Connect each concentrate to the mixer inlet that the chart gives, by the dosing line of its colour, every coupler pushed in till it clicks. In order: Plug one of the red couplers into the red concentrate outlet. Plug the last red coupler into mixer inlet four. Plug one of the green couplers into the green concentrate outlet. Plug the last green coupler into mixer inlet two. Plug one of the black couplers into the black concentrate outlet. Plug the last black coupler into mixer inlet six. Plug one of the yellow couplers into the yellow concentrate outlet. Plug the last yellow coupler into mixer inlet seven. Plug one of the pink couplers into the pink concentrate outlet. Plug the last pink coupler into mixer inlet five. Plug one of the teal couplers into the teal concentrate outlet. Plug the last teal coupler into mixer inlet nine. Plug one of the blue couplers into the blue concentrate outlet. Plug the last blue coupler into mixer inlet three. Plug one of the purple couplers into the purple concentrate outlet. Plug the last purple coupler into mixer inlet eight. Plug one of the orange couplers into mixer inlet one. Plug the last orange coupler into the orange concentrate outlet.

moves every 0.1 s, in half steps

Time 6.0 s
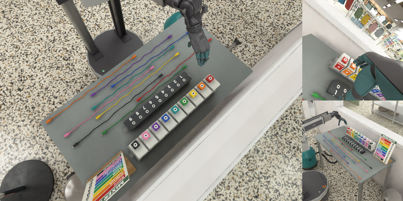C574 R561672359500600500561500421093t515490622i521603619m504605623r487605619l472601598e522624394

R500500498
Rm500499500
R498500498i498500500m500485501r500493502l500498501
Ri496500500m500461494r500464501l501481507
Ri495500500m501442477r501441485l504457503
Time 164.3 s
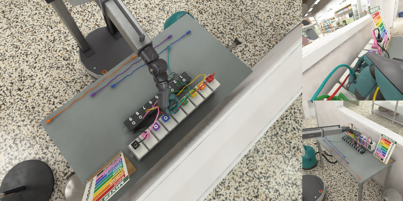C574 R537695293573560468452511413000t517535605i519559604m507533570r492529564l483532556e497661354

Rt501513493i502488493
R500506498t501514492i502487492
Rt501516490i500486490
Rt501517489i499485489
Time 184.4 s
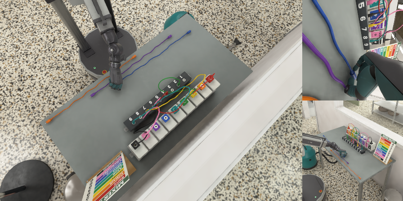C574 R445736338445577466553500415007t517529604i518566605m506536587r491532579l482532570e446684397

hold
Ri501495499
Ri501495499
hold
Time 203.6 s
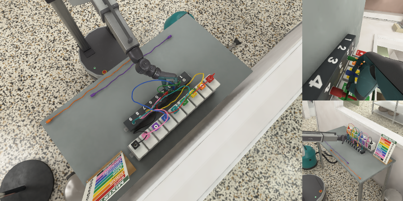C574 R538718328544551426586500551000t517535605i520559604m507532570r492529564l483531556e480681368

hold
hold
hold
hold
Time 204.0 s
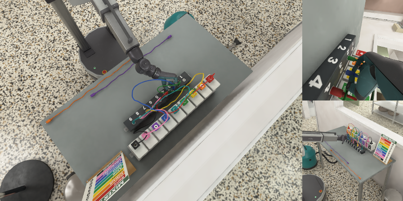C574 R538718328544551426586500551000t517535605i520559604m507532570r492529564l483531556e480681368

R498504498
R498508498
R498512498
R500512500
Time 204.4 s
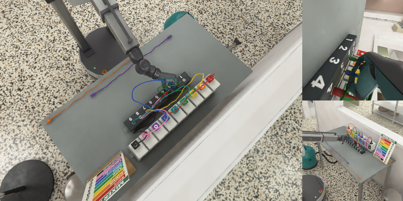C574 R538720328544551426586500551000t517535605i520559604m507532570r492529564l483531556e480682368

R500512498
R500512498t501511494i500491495
Rt502513493i501490494
Rt503514492i502488493
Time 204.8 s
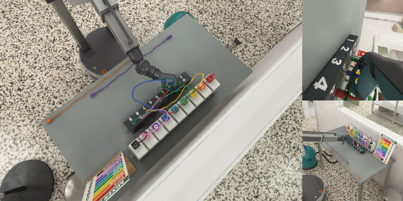C574 R538721328544551426586500551000t516536605i519559604m507532570r492529564l483531556e480684368

Rt503516491i503487492
Rt504517490i503486491
Rt503518489
Rt504518489i503485491
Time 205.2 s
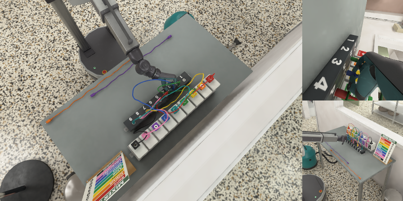C574 R538721328544551426586500551000t516536605i519558603m507532570r492529564l483531556e480684368

hold
R500508496t505520486i504483488
R500512496t505522485i504482487
R500516496
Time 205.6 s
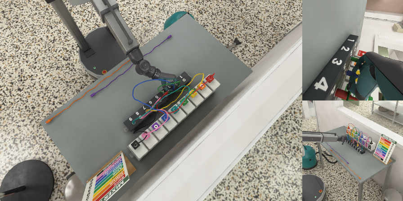C574 R538721328544551426586500551000t516536605i519558603m507532570r492529564l483531556e480684368

R500518496
R500520496t505522485
R500522494
R502516494
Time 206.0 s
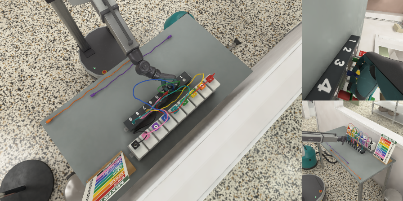C574 R538723328544551426586500551000t515536605i519558603m507532570r492529564l483531556e480686368

R502516494
hold
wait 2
R500510496t506520487i504484489m500500501r499500500l500500502
R500504498t505511493i502492495m500502505r499501504l501500506
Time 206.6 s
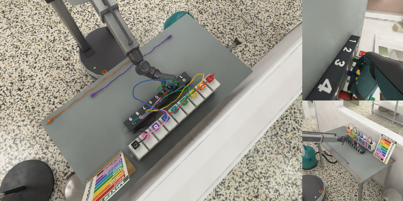C574 R538723328544551426586500551000t514536605i519558603m507532570r492529564l483531556e480686368

R500502498t503499499i499503501m500503510r499501506l500501511
R500502498t502493500i498508502m500502511r499502512l500501512
Rt502492500i498509502m499502509l499501510
R500498500t501492500i498508502m499501504r500502506l499502507
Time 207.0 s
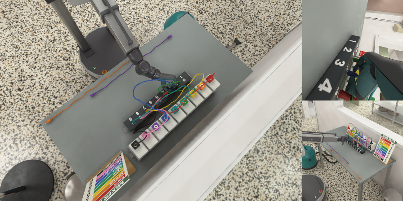C574 R538723328544551426586500551003t517531604i518563604m507535581r491530576l482531567e480685368

R493488512t501497500i499507502m499501503r500501502l500502505
R484474527i499503501m500501503l500502505
R473454544t500501500i500499500l500501503
R464436553502504500500t500501500l501500500
